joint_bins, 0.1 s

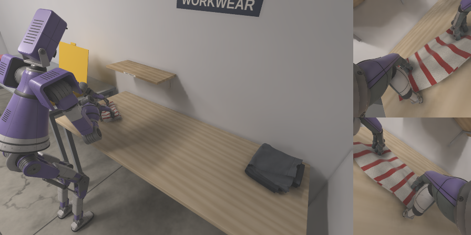R joints 37 16 -50 119 -18 -97 62, 417 -44 817, 7 -2 -100, 96 -26 7, 69, tips 15 5 124, 21 89 126, 4 90 125, -12 89 122. L joints 81 51 -86 105 37 -41 42, 513 129 816, 6 -3 -100, -87 50 -7, 81, tips 15 2 124, 21 -94 126, 4 -94 125, -13 -95 122. Torso joints 445. Base. Camera -371 -1121 1639, 74 42 -53, 53 -85 7

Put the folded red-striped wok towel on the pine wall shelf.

128 128 128 127 128 128 128 165 128 131 128 128 126 128 128 126 128 128 126 128 128 128 128 127 128 128 128 170 128 127 128 128 130 128 128 130 128 128 130 128 128 128 128 128
